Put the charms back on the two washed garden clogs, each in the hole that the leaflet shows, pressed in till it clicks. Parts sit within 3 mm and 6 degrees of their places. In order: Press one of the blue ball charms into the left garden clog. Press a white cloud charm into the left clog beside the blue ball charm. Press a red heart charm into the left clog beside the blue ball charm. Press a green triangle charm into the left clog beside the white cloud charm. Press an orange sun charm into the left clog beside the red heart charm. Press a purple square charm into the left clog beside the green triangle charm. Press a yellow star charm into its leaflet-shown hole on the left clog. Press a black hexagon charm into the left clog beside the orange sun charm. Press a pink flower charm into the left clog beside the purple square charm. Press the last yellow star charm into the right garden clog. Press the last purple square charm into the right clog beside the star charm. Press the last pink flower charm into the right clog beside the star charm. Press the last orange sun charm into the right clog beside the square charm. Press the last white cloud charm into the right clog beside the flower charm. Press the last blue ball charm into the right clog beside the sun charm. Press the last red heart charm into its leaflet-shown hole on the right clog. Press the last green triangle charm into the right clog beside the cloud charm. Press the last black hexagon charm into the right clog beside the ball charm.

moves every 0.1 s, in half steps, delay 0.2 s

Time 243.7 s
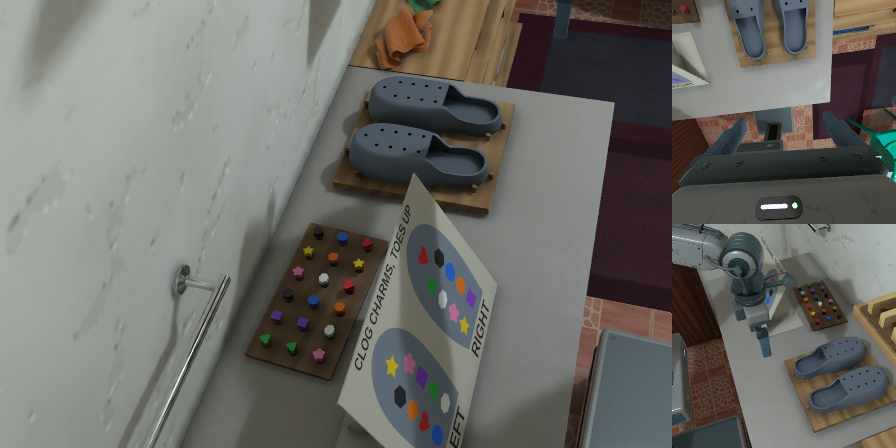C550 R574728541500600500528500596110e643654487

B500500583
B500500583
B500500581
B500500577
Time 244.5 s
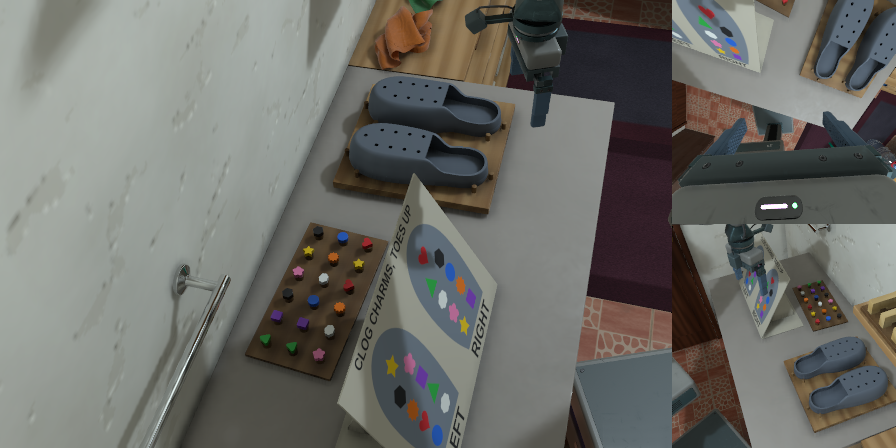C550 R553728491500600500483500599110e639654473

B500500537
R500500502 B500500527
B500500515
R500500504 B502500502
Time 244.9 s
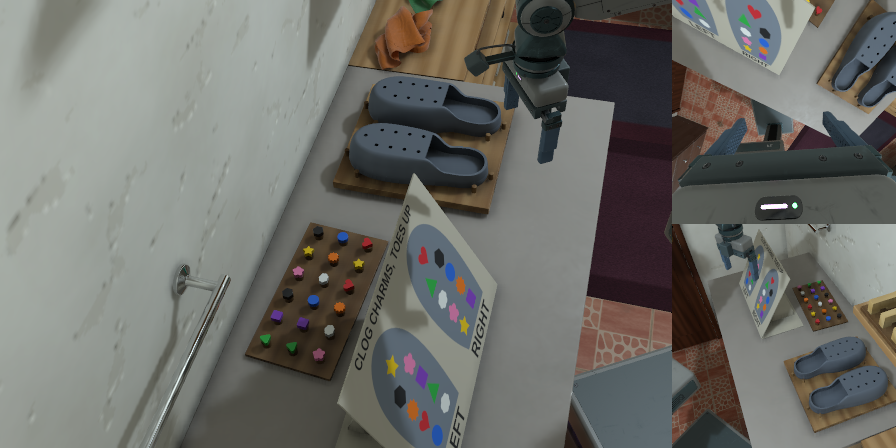C550 R551728475500600500470500595110e639654469

B508500486
B519499468
B529499450
R496502502 B537498439
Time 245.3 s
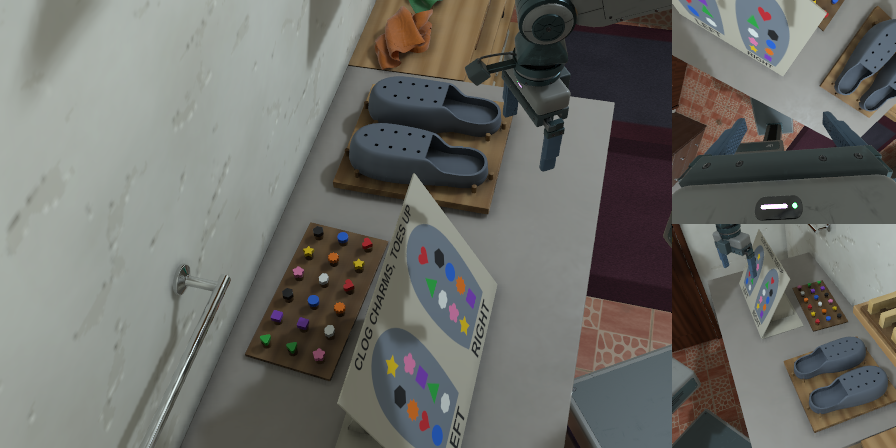C550 R550728475500600500471500596110e636654469

B541498434
B542497432
B538498438
B531498450
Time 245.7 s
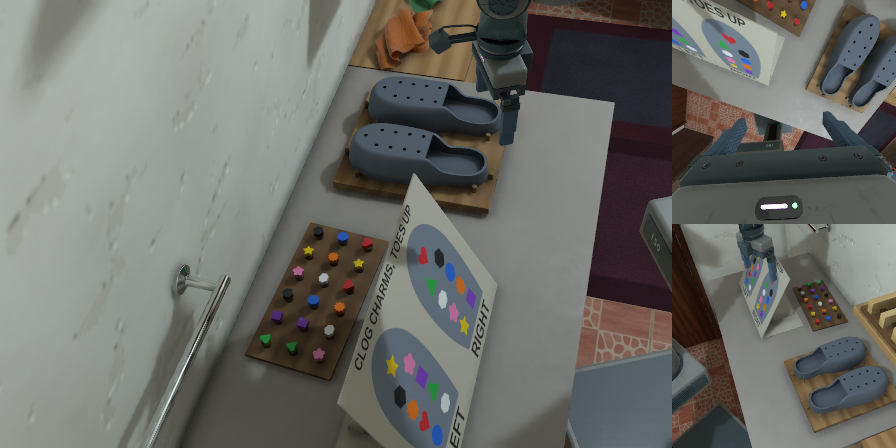C550 R537728493500600500488500599110e620654472

B521499467
B510499484
R501498498
hold
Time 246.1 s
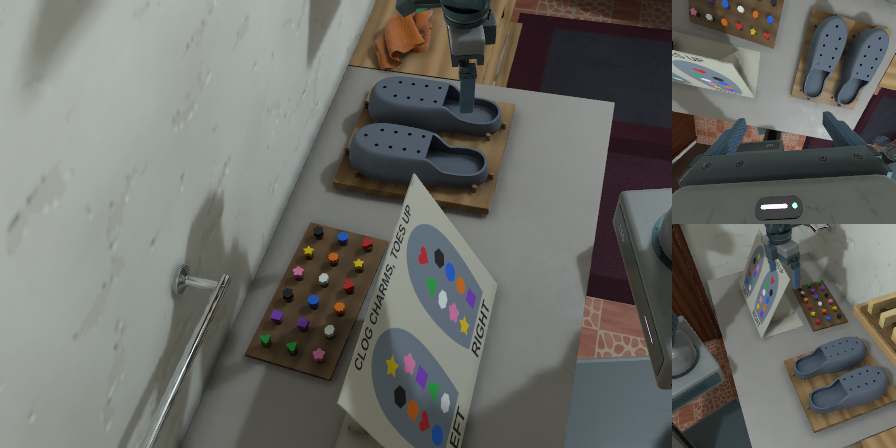C550 R530728508500600500501500600110e611654475

hold
hold
R500500500
hold
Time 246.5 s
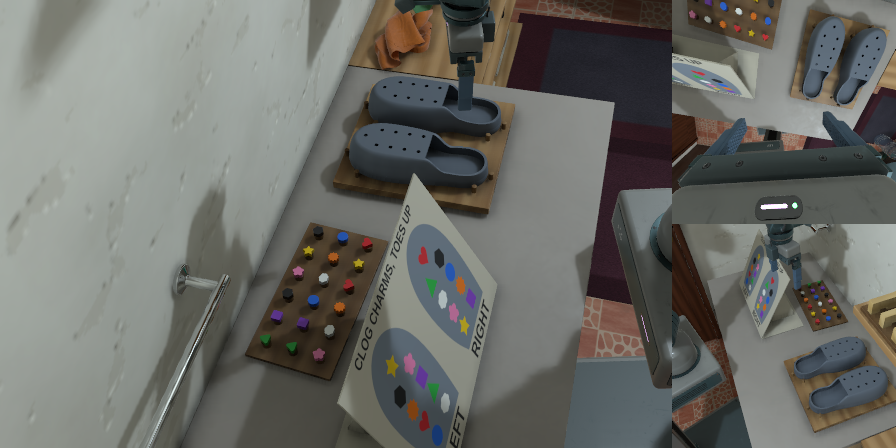C550 R530728508500600500501500600110e611654475

hold
hold
R479504489500504500489 B500500500
R455512476500508500478
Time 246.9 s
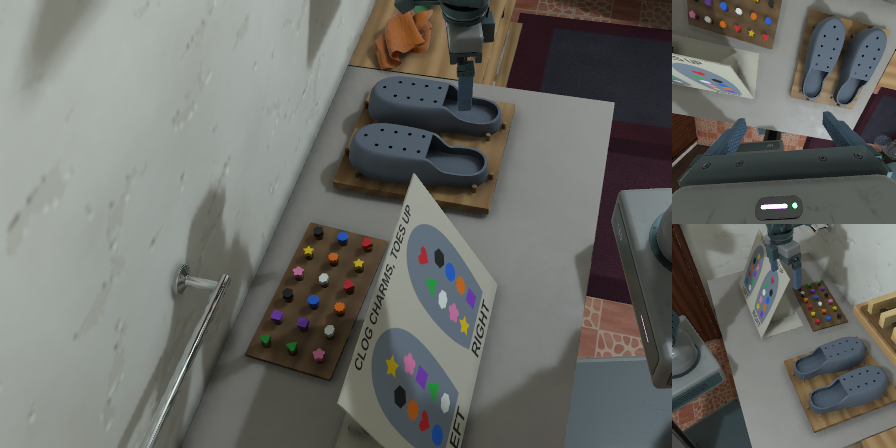C550 R530728508500600500501500600110e611654475

R433530469500508500500
R420544468500508500488
R417554471500508500500
R415560473500508500489
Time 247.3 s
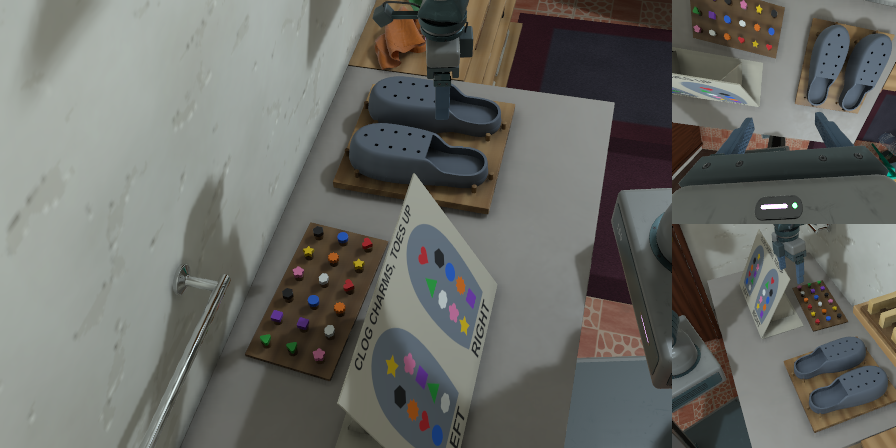C550 R517734502500600500507500600076e601657478

R420566476500510500500
R423568478500510502489
R425570479500508502500
R426572477499508502489
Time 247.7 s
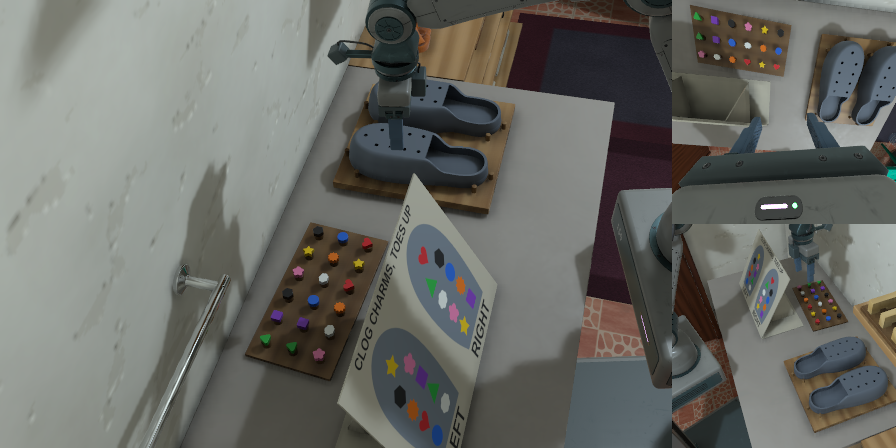C550 R500747496501600500513500599054e584664482

R430574474499508502500
R432576473500508500489
R435578468500508500500
R438580466500510502500
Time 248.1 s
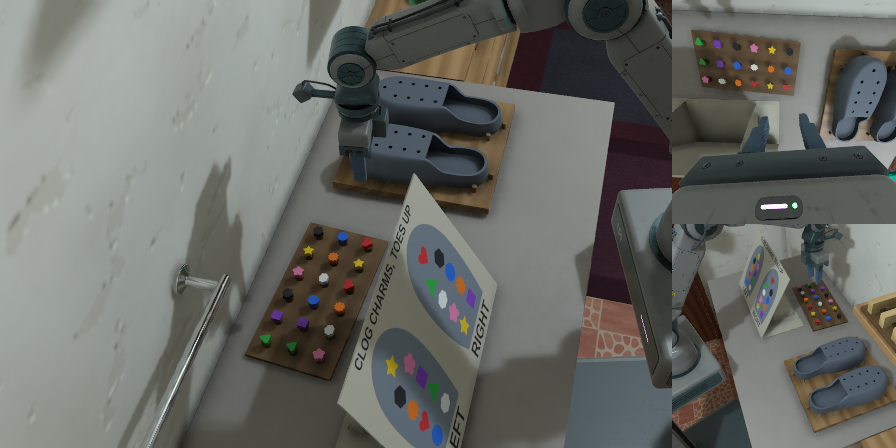C550 R486763491501600500519500598032e568674483

R444580462500510502500
R448578457500508502500
R453580452500508500500
R456580447500508500500
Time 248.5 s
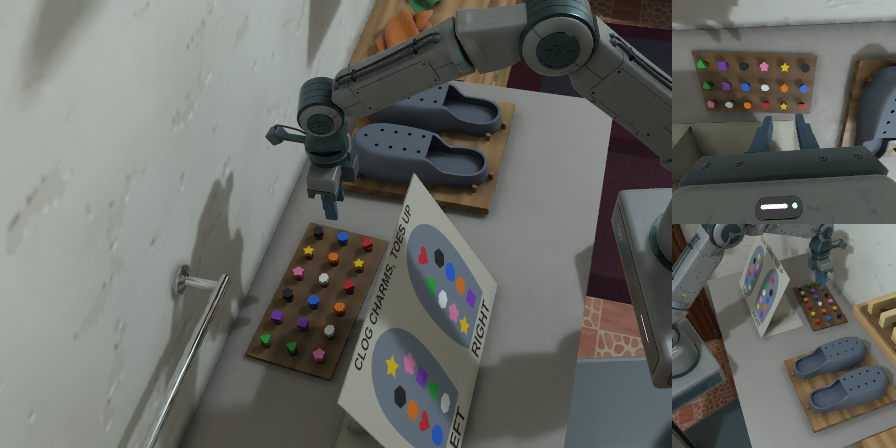C550 R473780483500600500526500597032e555687480

R462580443500508502500
R467578440500508502500
R477566446500510500500
R485552456498508500500
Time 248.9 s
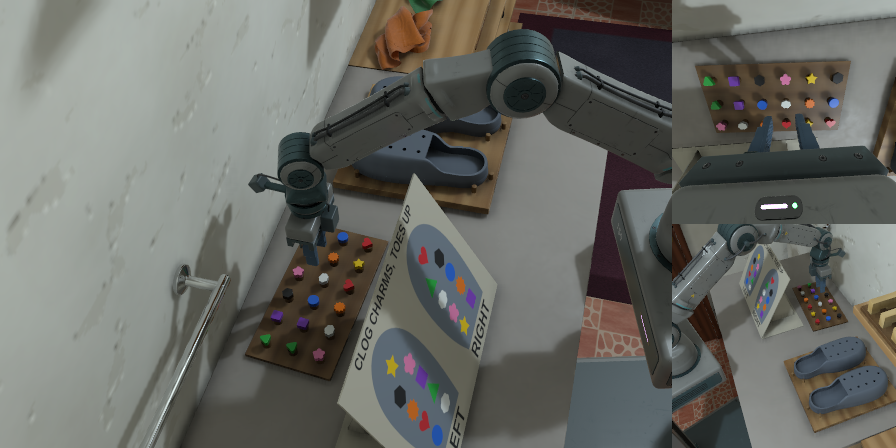C550 R465797471500600500531500595032e545700473

R491534471499506502500
R496522483500502502500
R498510490
R499504496
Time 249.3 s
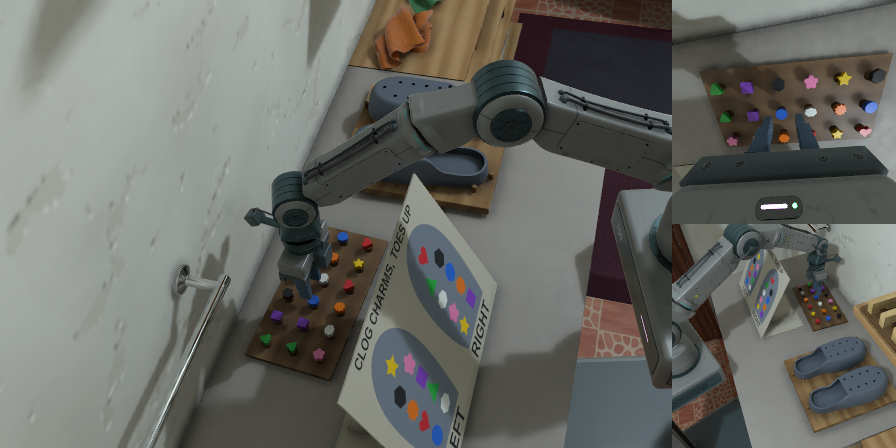C550 R463806464500600500536500593032e542706469

hold
hold
hold
R502522500
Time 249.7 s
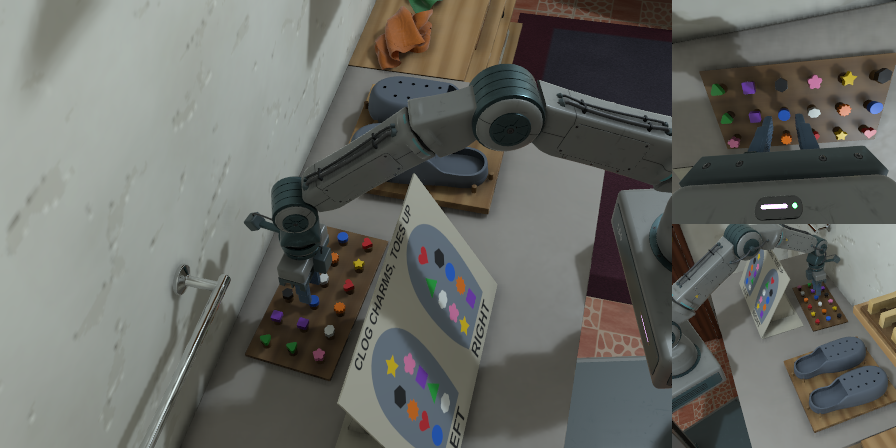C550 R463806464500600500535500594032e542706469

R504542499
R504542499
R502524500
R502510500
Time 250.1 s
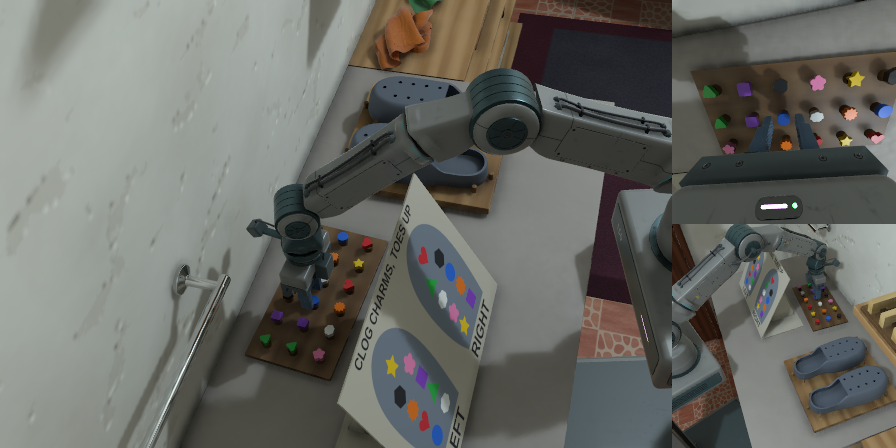C550 R463812463500600500535500594032e540709469

hold
R500500500
R500500500500500500486
hold
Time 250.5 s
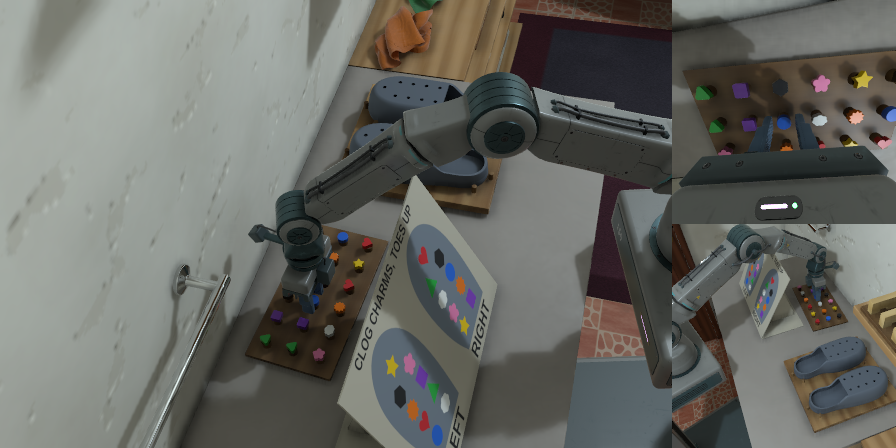C550 R464814463500600500535500594032e540710469

hold
R500500500500500500497
R500496500
R500476500
R502456508
R510458541500498500500
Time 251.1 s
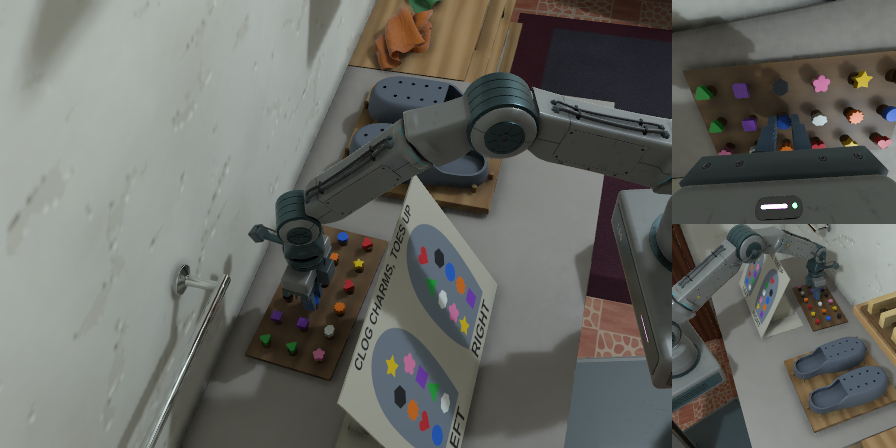C550 R464813463500600500535500594020e540709469

R521470577
R528476600500498500500
R536474605500498500500
R542474605
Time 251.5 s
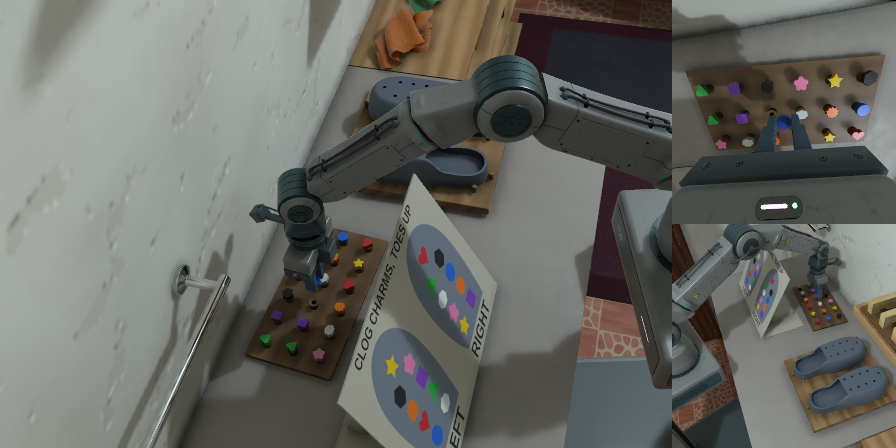C550 R466805474500600500534500594020e544702476

R548476604500498498500e535464561
R553476600
R557474597500498500500
R563474592
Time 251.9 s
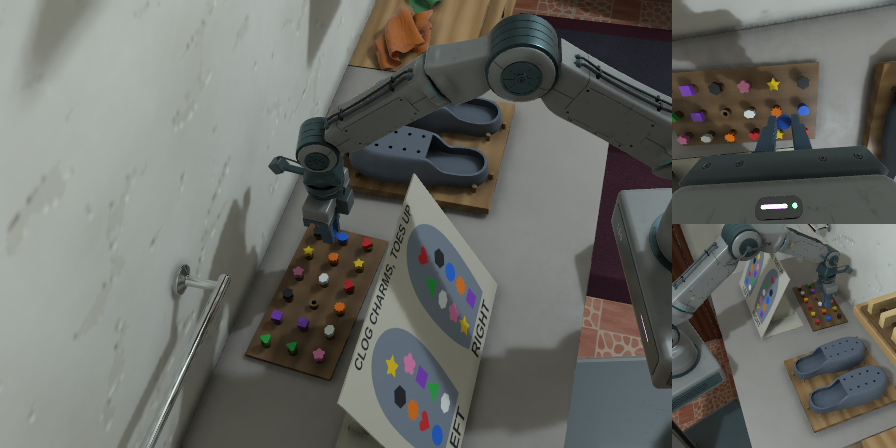C550 R475800496500600500533500594020e552694488

R569474588500498500500
R574476585500496500500
R576476583
R580476577
